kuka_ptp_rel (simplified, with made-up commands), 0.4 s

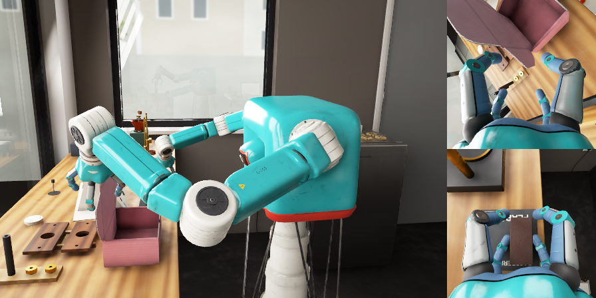R joints 26 72 -38 84 34 -86 -114, 416 -679 36, 1 -68 -73, -70 52 -49, 56, tips 0 -34 122, 33 0 122, 0 36 122, -36 0 122. L joints 61 45 -26 86 -92 92 -141, 550 188 257, 13 -56 -82, -99 2 -17, 83, tips 0 48 123, 48 0 123, 0 -48 123, -48 0 123. Torso joints 410. Base. Camera 354 1053 571, -12 -96 -24, -99 12 1

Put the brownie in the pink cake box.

R: PTP_REL {A1 0.24, A2 1.90, A3 0.93, A4 2.34, A5 1.45, A6 -1.76, A7 -0.32}
R: GRIP(57.2)
R: SET_thumb({thumb_x 0.0, thumb_y -1.5, thumb_z 1.2})
R: SET_index({index_x 3.4, index_y 0.0, index_z 1.2})
R: SET_middle({middle_x 0.0, middle_y 2.1, middle_z 1.4})
R: SET_ring({ring_x -1.3, ring_y 0.0, ring_z 1.1})
L: PTP_REL {A1 -0.09, A2 0.09, A3 0.08, A4 0.11, A5 0.06, A6 0.00, A7 -0.02}
L: GRIP(83.4)
